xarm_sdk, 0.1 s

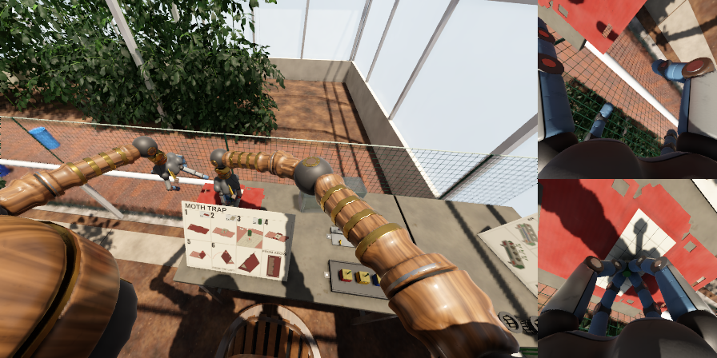R 638 317 853, 0 0 -100, 14 99 0, 13, tips 0 -17 178, 17 0 178, 0 16 178, -17 0 178. L 674 587 938, 34 2 -94, -94 -5 -34, 105, tips 0 69 179, 142 0 161, 0 -55 179, -146 0 158. Base. Camera 115 20 1630, 66 11 -74, 17 -98 0
right.set_servo_cartesian([638.4, 316.6, 852.8, -179.9, 0.0, 171.8])
right.set_gripper_position(57)
right.move_thumb(0.0, -16.8, 178.2)
right.move_index(16.7, -0.1, 177.7)
right.move_middle(0.3, 16.0, 178.4)
right.move_ring(-17.1, -0.2, 178.0)
left.set_servo_cartesian([674.1, 586.9, 938.3, -160.0, 0.0, -86.9])
left.set_gripper_position(455)
left.move_thumb(0.0, 68.9, 178.9)
left.move_index(142.4, 0.1, 160.8)
left.move_middle(0.4, -55.3, 179.0)
left.move_ring(-145.7, -0.1, 157.9)
base.move(0.0, 0.0, 0.0)

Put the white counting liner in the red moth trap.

right.set_servo_cartesian([638.7, 316.6, 853.0, -180.0, 0.0, 171.8])
right.set_gripper_position(63)
right.move_thumb(0.0, -18.4, 178.2)
right.move_index(17.4, -0.1, 177.6)
right.move_middle(0.4, 16.4, 178.2)
right.move_ring(-17.7, -0.1, 177.8)
left.set_servo_cartesian([674.1, 587.1, 938.2, -160.0, 0.0, -86.9])
left.set_gripper_position(364)
left.move_thumb(0.0, 56.7, 178.9)
left.move_index(145.6, 0.1, 157.5)
left.move_middle(0.4, -43.3, 175.5)
left.move_ring(-145.9, -0.1, 157.8)
base.move(0.1, 0.0, 0.0)
